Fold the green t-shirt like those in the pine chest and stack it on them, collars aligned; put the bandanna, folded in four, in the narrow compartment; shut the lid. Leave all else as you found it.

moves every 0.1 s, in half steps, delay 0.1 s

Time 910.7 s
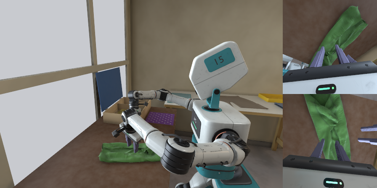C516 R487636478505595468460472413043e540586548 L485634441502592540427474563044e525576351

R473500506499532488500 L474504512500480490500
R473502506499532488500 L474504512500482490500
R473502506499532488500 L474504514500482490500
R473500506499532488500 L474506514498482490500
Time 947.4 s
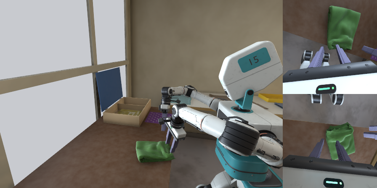C516 R536632491493595471475470408048e595581561 L538633441493596529473470592049e568561351

R487502507510468500500 L485500495488532501500
R487502507510470500500 L485500495490530500500
R493500504506482501500 L489500498494518499500
hold
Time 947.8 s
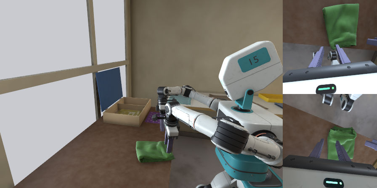C516 R534633492500598478499478402048e589580556 L535632440500598522496478598049e564563356

hold
R501526485498500500500 L501526520502500502500
R502552473494500501500 L502552536506500501500
R502560473494500499500 L504560536506500501500
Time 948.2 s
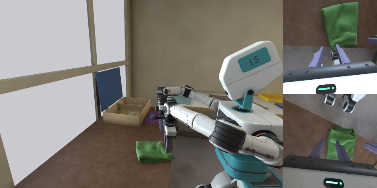C516 R534636490500598478502478402048e588583556 L535636443500598522499478598049e562566359

R503552479494500499500 L502552526506500501500
R503548485496500501500 L501548514e491518506
R499546494e501514504 L499546506e495512503
R500540498 L499540504
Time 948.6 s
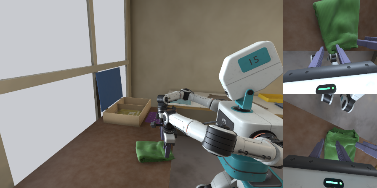C516 R534648486501597474501474403048e587588556 L535648448500597525499475597049e559570361

R500534500 L500534502
R500526500 L500526500
R500518500 L500518500
R500512500 L500512500
